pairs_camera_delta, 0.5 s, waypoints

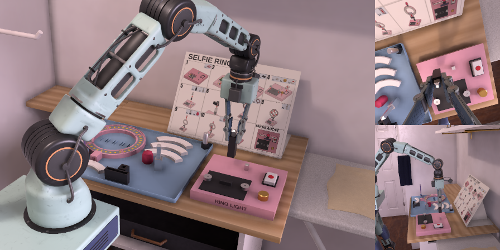R 140 30 1321, -6 89 45, 92 22 -32, 21. Base. Camera 754, 5 -89 -45

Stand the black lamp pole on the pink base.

position x=+47 y=+12 z=-22 rotation rx=+0.3 ry=-1.9 rz=-1.4 grip=-21 | base forward=+0 left=+0 turn_left=+0.0
